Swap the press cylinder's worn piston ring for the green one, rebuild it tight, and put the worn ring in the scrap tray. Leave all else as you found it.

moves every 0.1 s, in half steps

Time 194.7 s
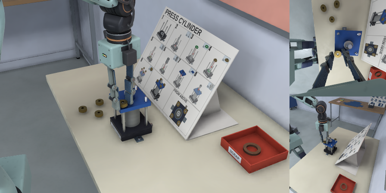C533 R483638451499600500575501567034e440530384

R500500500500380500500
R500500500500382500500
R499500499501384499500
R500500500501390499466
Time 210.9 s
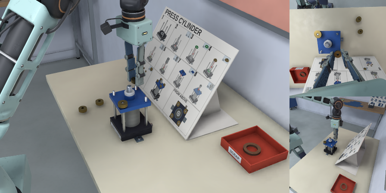C533 R491633475499600500436500577026e461542395

R500510500
R500522500
R500524500
R500518500
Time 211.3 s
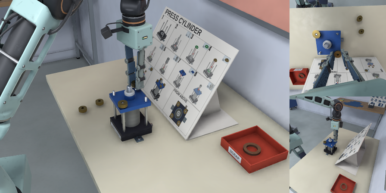C533 R491636475499600500437500577026e462543396

R500510500501500501500
hold
hold
R501502501500550500500
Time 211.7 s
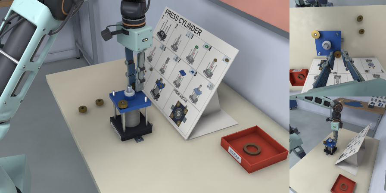C533 R491637475499600500437499577026e463543396

R501502501500600500500
R501502501500616500500
R501502501500618500500
R501502501500618500500
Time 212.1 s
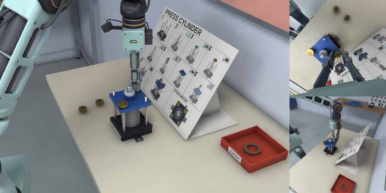C533 R491637475499600500513500599026e458541398

R500502500500618500500
R500502500500618500500
R500502500499618501500
R500502500499618501500
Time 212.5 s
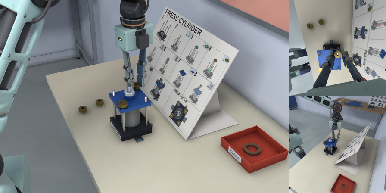C533 R491637475499600500585501552026e453540401

R500502500499618501500
R500502500499618501500
R500502500499618501500
R500502500499618501500
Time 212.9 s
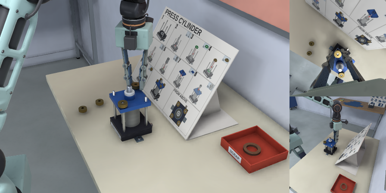C533 R492638475499600500594501467026e449540404

R500502500500618500500
R500502500500616500500
R500502500500618500500
R500502500501618501500
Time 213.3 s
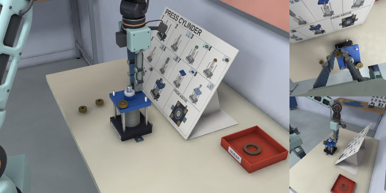C533 R492638475499600499533500405026e446539406

R500502500501618501500
R500502500500618500500
R500500500500618500500
R500500500500618500500
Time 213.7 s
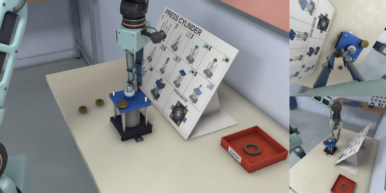C533 R492638475499600499457499410026e442539408

R499502501500610500510
R499500501500568500507
R500500500
R501500499500502500500
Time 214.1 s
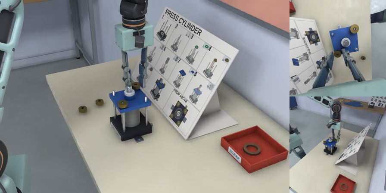C533 R491638475499600500411499454034e440539410

R501500499500492500500
R500500500500450500500
R500500500500406500500
R501500501500386500500
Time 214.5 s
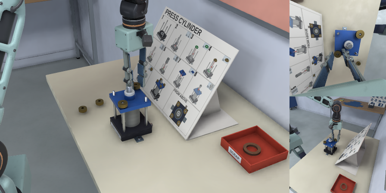C533 R492638475499600499434499425033e442539409

R500500500500382500500
R500500500500380500500
R500498500500382500500
R500500500500382500500
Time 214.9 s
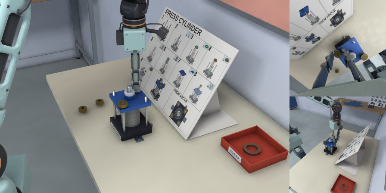C533 R492638475499600499517500401034e445539406

R500500500500382500500
R500500500500382500500
R500500500500382500500
R500500500500382500500
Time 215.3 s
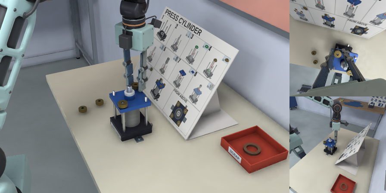C533 R492638475499600500588500452034e449540404

R500500500500384500500
R500500500500384500500e511502491
R500500500500382500500
R499500501500382500500
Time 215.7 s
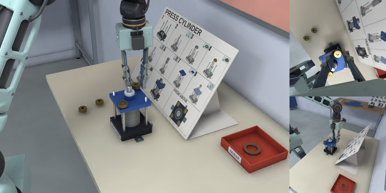C533 R491638475499600500593501538033e452540402

R500498500500382500500
R500498500500382500500
R500500500501384501500
R500502500501384501500
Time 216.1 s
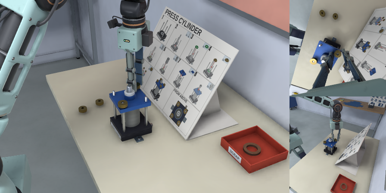C533 R491637475499600500529500596033e457541399

R500500500500382500500
R500500500501380499500
R500500500501390499467
R500498500500432500500
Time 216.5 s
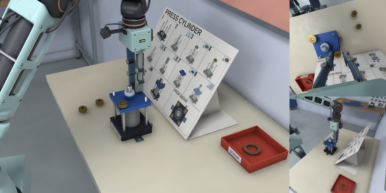C533 R492637475499600500445499583032e462543396

hold
hold
R500500500500500500500
hold
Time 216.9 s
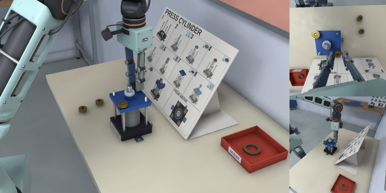C533 R491637475499600500436499577027e462543396

R500500500500508500500
R500500500500550500500
R500500500500594500500
R500500500500614500500
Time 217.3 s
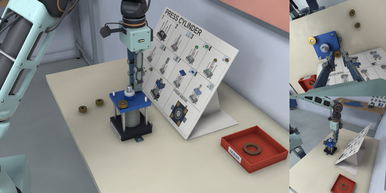C533 R491637475499600500469499595027e460542397

R500500500500616500500
R500500500500618500500
R500500500500620500500
R500500500499620501500
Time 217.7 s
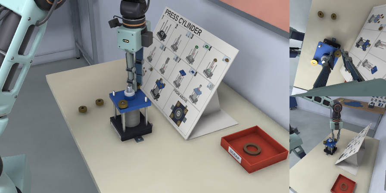C533 R491637475499600500554500584027e455541399

R500500500499618501500
R500500500500618500500
R500500500499616501500
R500500500499618501500
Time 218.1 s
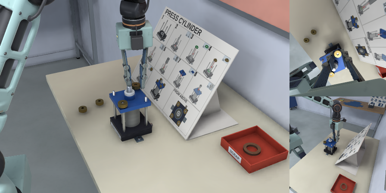C533 R491637475499600500599501511027e451540402

R500500500500618500500
R500500500500618500500
R500500500499618501500
R500500500500616500500
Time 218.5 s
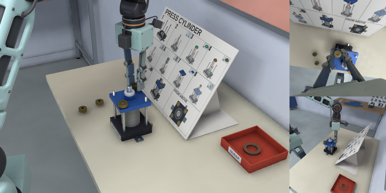C533 R492638475499600499570500429027e447539405

R500500500500618500500
R500500500500618500500
R500500500500618500500
R500500500500618500500
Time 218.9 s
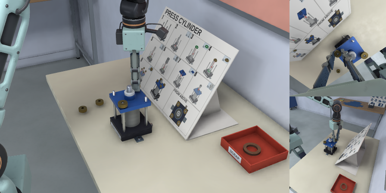C533 R492638475499600499489499401027e444539407

R500500500500618500500
R500500500500618500500
R500500500500610500500
R500500500500568500500
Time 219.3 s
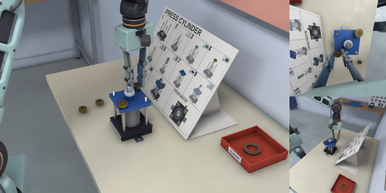C533 R492638475499600499417499445027e440539410

R500500500500522500500
R500500500500504500500
hold
hold
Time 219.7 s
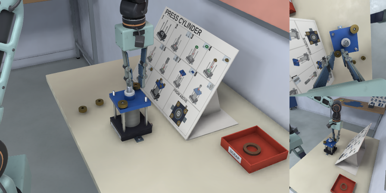C533 R492638475499600499411499454027e440539410

R500500500500500500510
R500500500500500500507
hold
hold
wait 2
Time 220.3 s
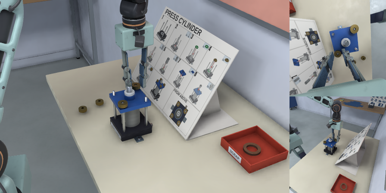C533 R492638475499600499411499454034e440539410

R500500500500492500500
R500500500500450500500
R500500500500406500500
R500500500500386500500
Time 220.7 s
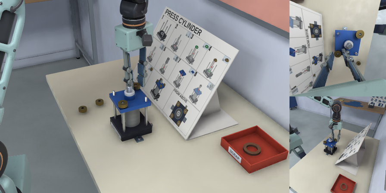C533 R492638475499600499433499425034e441539409

R500500500500382500500
R500500500500382500500
R500500500500382500500
R500500500500382500500
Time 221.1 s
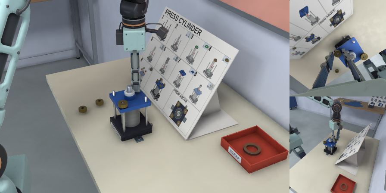C533 R491638475499600500516500401034e445539406

R500500500500380500500
R500500500500382500500
R500500500500382500500
R500500500500382500500
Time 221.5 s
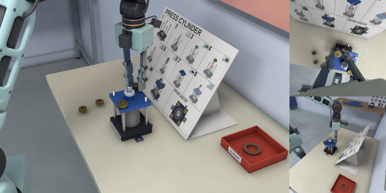C533 R491638475499600500587501451034e449539404

R500500500500382500500
R500500500500382500500
R500500500500382500500
R500500500500382500500
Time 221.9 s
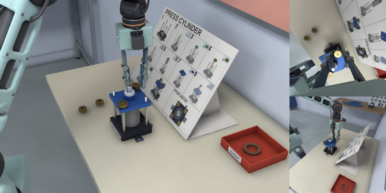C533 R491637475499600500593501538034e453540401

R500500500500382500500e514504491
R500500500500382500500
R500502500500382500500
R501502501500382500500
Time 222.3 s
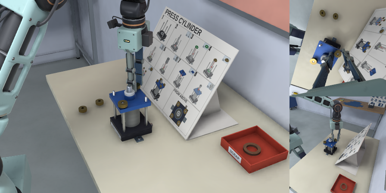C533 R491637475499600500539501592034e457541399

R500500500500382500500
R500498500500382500500
R500500500501390501466
R500500500501432501500
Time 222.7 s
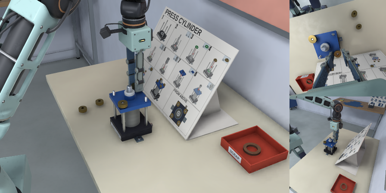C533 R492637475499600500445499584033e462543396

R500500500
hold
hold
hold
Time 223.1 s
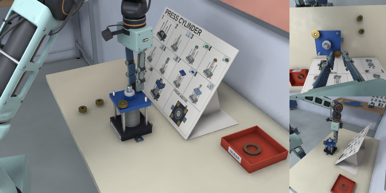C533 R492637475498600500437499577027e463544396

R500500500500508500500
R500500500500550500500
R500500500500594500500
R500500500500612500500
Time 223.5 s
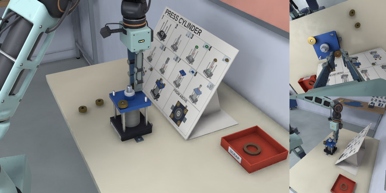C533 R492637475498600500469499595026e460543397

R500500500500618500500
R500500500500618500500
R500500500500618500500
R500500500499618501500
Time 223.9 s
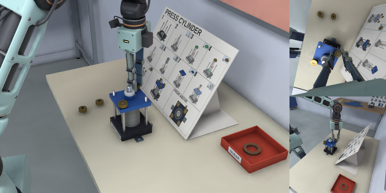C533 R492638475499600501554500584026e455541399

R500500500499618501500
R500500500499618501500
R500500500499616501500
R500500500499616501500
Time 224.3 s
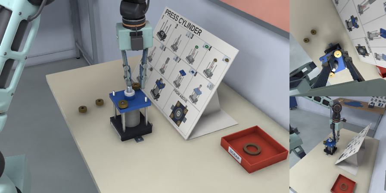C533 R491638475499600500599501510026e451540402

R500500500499618501500
R501500501499618501500
R501500501499618501500
R501500501500618500500
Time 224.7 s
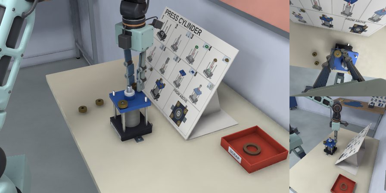C533 R491638475499600499570500429026e447540405

R500500500500618500500
R500500500500618500500
R500500500500616500500
R500500500500616500500
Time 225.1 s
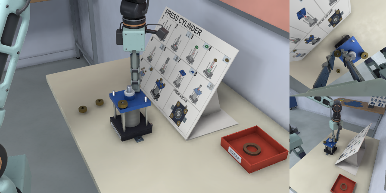C533 R491638475499600499489499401026e444539407

R500500500500618500500
R500500500500618500500
R500500500500610500510
R500500500500568500507
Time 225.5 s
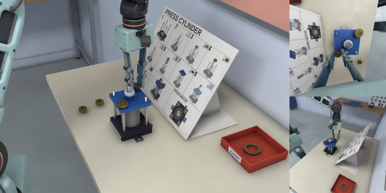C533 R492638475499600500417499445029e440539410

hold
hold
R501500499500492500500
R500500500500450500500
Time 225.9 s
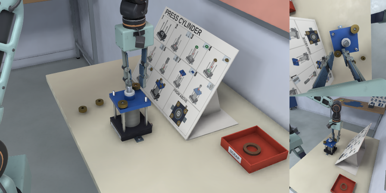C533 R492638475499600500412499453034e440539410

R500500500499406499500
R500500500499386499500
R500500500500384500500
R500500500500382500500
